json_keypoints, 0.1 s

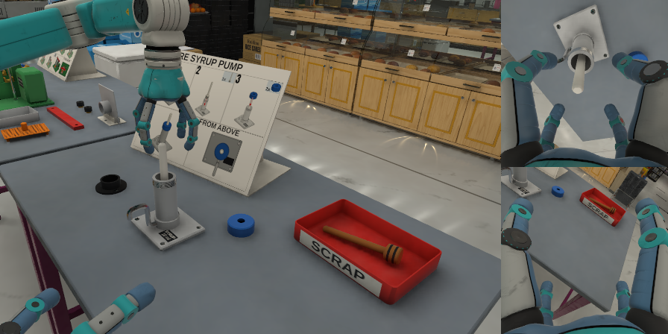R 389 -117 185, 53 80 -30, 72 -61 -34, 126, tips 0 -73 123, 72 0 123, 0 72 123, -72 0 123. L 395 326 187, -2 -7 -100, 50 86 -7, 79, tips 0 47 123, 46 0 123, 0 -46 124, -46 0 123. Base. Camera 472 -319 453, 11 89 -45, 99 -10 4
{"right": {"points": [326.3, -212.5, 220.6, 336.8, -72.9, 209.1, 442.2, -161.3, 159.9], "thumb": [0.0, -72.5, 123.2], "index": [72.4, 0.0, 123.3], "middle": [0.0, 72.4, 123.3], "ring": [-72.4, 0.0, 123.3]}, "left": {"points": [396.6, 334.7, 307.1, 419.3, 368.5, 183.9, 370.0, 282.9, 191.1], "thumb": [0.0, 46.8, 123.2], "index": [46.3, 0.0, 123.5], "middle": [0.0, -45.7, 123.7], "ring": [-45.6, 0.0, 123.2]}, "base": [0.0, 0.0, 0.000]}

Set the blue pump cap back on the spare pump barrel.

{"right": {"points": [326.5, -212.6, 220.4, 337.0, -73.0, 209.0, 442.4, -161.4, 159.7]}, "left": {"points": [420.9, 324.5, 328.6, 441.8, 368.2, 207.6, 397.6, 277.0, 209.5], "thumb": [0.0, 46.9, 123.0], "index": [48.0, 0.0, 123.4], "middle": [0.0, -47.4, 123.3], "ring": [-47.4, 0.0, 123.4]}}
